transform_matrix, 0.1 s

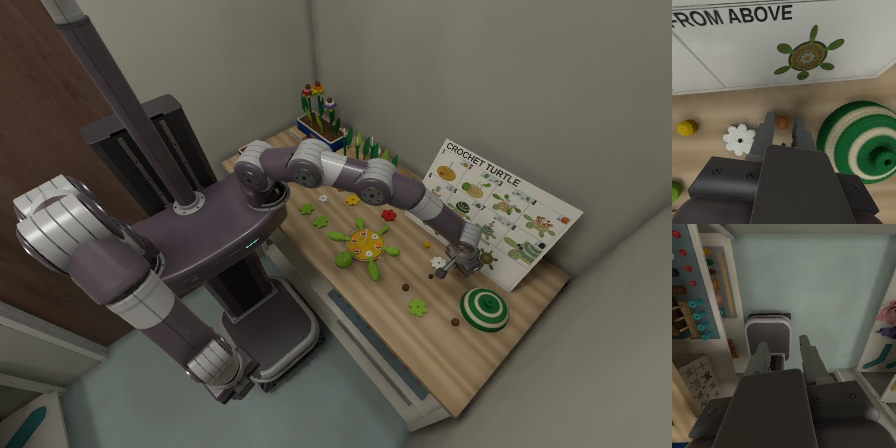R 415 -124 122, 1 0 -100, 18 -98 0, 44. L 547 543 27, 8 27 -96, 97 -26 0, 28. Base. Camera 668 -26 876, -49 37 -79, 65 76 -4
right matrix: 0.984 0.177 0.009 0.415 0.177 -0.984 0.001 -0.124 0.009 0.000 -1.000 0.122; gripper: 0.044
left matrix: 0.247 0.966 0.075 0.547 0.928 -0.258 0.270 0.543 0.280 0.003 -0.960 0.027; gripper: 0.028
base: 0.000 0.000 0.000

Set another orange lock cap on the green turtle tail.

right matrix: 0.984 0.177 0.009 0.415 0.177 -0.984 0.002 -0.124 0.009 0.000 -1.000 0.122
left matrix: 0.246 0.966 0.079 0.548 0.927 -0.259 0.272 0.546 0.283 0.006 -0.959 0.020
